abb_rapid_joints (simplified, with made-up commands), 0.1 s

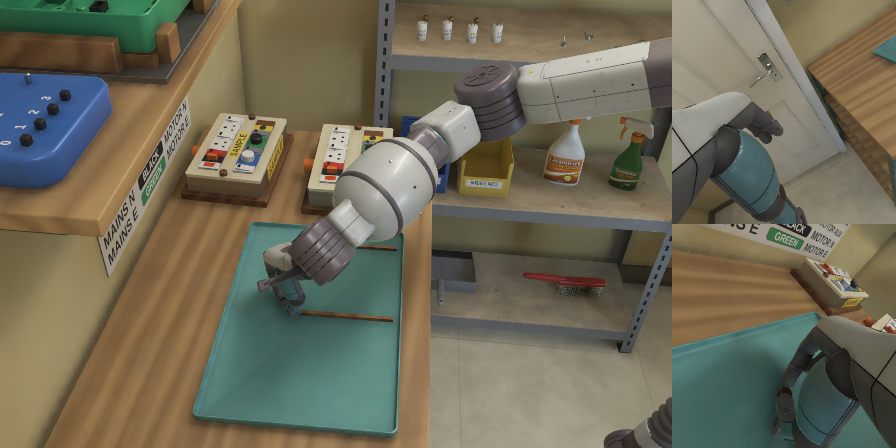R joints 76 21 -87 76 34 -96 117, 785 -109 12, 2 -3 -100, 52 -85 4, 3, tips 24 40 133, 27 72 136, 8 55 83. L joints -3 54 41 123 64 -91 6, 459 576 291, 0 0 -100, -100 0 0, 119, tips 21 14 152, 30 -130 154, 6 -130 154. Torso joints 555. Base. Camera 580 802 953, 9 -77 -63, -99 -12 1
T_ROB_R: MoveAbsJ [75.7,21.4,-87.4,76.0,33.7,-95.9,116.5], v10, fine, tool0;
T_ROB_R: g_MoveTo 3.1;
T_ROB_R: Set_thumb [24.0,39.7,133.2];
T_ROB_R: Set_index [26.9,71.8,135.8];
T_ROB_R: Set_middle [8.4,54.6,83.4];
T_ROB_L: MoveAbsJ [-2.8,54.0,41.3,122.6,63.5,-90.7,6.2], v10, fine, tool0;
T_ROB_L: g_MoveTo 119.0;
T_ROB_L: Set_thumb [21.4,13.5,151.9];
T_ROB_L: Set_index [29.9,-129.6,153.6];
T_ROB_L: Set_middle [5.8,-130.1,154.5];
Set_torso [554.7];
Set_base [0.0,0.0,0.0];

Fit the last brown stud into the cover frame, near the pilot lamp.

T_ROB_R: MoveAbsJ [76.7,22.2,-86.4,78.1,34.3,-97.8,115.9], v100, fine, tool0;
T_ROB_R: g_MoveTo 0.0;
T_ROB_R: Set_thumb [24.2,42.8,132.1];
T_ROB_R: Set_index [27.1,68.9,134.6];
T_ROB_R: Set_middle [8.4,54.6,83.2];
T_ROB_L: MoveAbsJ [-2.8,53.9,41.4,122.7,63.5,-90.8,6.2], v10, fine, tool0;
